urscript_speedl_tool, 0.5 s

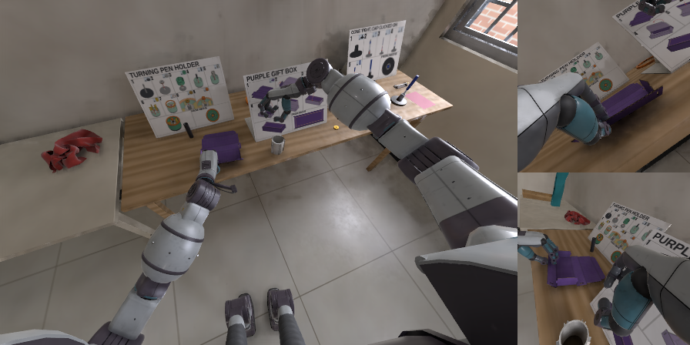R 52 521 605, -26 93 -24, -90 -14 42, 11, tips 24 36 133, 26 81 135, 8 54 92. L -198 639 452, -9 84 53, 16 54 -83, 0, tips 21 -48 153, 28 -64 154, 8 -64 154. Base. Camera 669, 0 85 53, 100 0 0

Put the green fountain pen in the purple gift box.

speedl(in_tool([-0.082, -0.131, -0.057, -0.37, 0.00, 0.60]), a=5) # right
rq_move(232) # right
set_thumb([0.000, 0.000, 0.000]) # right
set_index([0.000, 0.000, 0.000]) # right
set_middle([0.000, 0.000, 0.000]) # right
speedl(in_tool([0.000, -0.007, 0.017, -0.69, 0.00, 0.01]), a=5) # left
rq_move(255) # left
set_thumb([0.000, 0.000, 0.000]) # left
set_index([0.000, 0.000, 0.000]) # left
set_middle([0.000, 0.000, 0.000]) # left
set_base([0.000, 0.000, 0.000])
